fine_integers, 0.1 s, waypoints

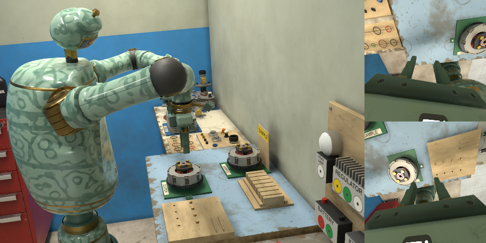R 387 -103 1041, 0 0 -100, 0 -100 0, 45. L 388 221 1045, 0 0 -100, -34 -94 0, 45. Base. Camera 242 -1300 1519, 11 94 -31, 99 -14 -7
38739,-10267,104099,-31366,-32,-17,4522,38780,22096,104469,-30923,5473,15,4531,0,0,0

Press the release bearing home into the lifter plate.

38680,-12715,104892,-31431,-187,-10,4522,38764,22040,104440,-30916,5471,19,4531,-6,-14,-6
